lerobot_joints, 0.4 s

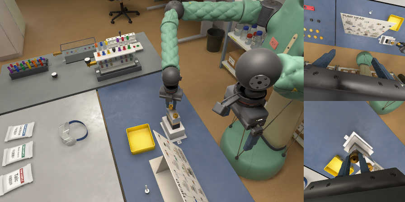R joints 95 22 -101 96 93 -81 -163, 770 56 984, 0 0 -100, -84 55 0, 25. L joints 142 60 -125 93 114 -101 28, 729 503 1353, 0 0 -100, 0 -100 0, 110. Torso joints 687. Camera 1017 800 1863, -13 -67 -73, -96 26 -6
{"right_j1.pos": 95.2, "right_j2.pos": 21.9, "right_j3.pos": -100.5, "right_j4.pos": 96.3, "right_j5.pos": 93.4, "right_j6.pos": -80.5, "right_j7.pos": -163.0, "right_grip.pos": 23, "left_j1.pos": 142.5, "left_j2.pos": 60.0, "left_j3.pos": -125.0, "left_j4.pos": 93.2, "left_j5.pos": 114.2, "left_j6.pos": -100.7, "left_j7.pos": 27.8, "left_grip.pos": 100, "t1.pos": 686.8}

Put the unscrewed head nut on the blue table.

{"right_j1.pos": 97.8, "right_j2.pos": 27.0, "right_j3.pos": -99.8, "right_j4.pos": 101.5, "right_j5.pos": 95.1, "right_j6.pos": -82.2, "right_j7.pos": -149.3, "right_grip.pos": 19, "left_j1.pos": 142.4, "left_j2.pos": 60.1, "left_j3.pos": -125.1, "left_j4.pos": 93.7, "left_j5.pos": 114.1, "left_j6.pos": -100.4, "left_j7.pos": 28.0, "left_grip.pos": 100, "t1.pos": 691.6}
